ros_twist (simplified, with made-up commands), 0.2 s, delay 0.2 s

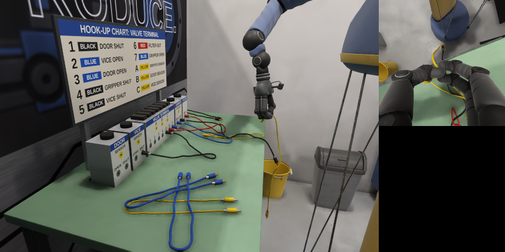R 280 -411 960, -16 16 -97, 70 71 0, 0, tips 0 -6 156, 15 1 158, -15 1 158. Base. Camera 674 595 1287, -3 -94 -33, -100 3 0

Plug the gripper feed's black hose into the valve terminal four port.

twist: {linear: {x: -0.077, y: -0.250, z: 0.027}, angular: {x: 0.00, y: 0.00, z: 0.00}}
gripper: {position: 0.000}
thumb: {thumb_x: 0.000, thumb_y: 0.000, thumb_z: 0.000}
index: {index_x: 0.000, index_y: 0.000, index_z: 0.000}
middle: {middle_x: 0.000, middle_y: 0.000, middle_z: 0.000}
cmd_vel: {linear: {x: 0.000, y: 0.000}, angular: {z: 0.00}}
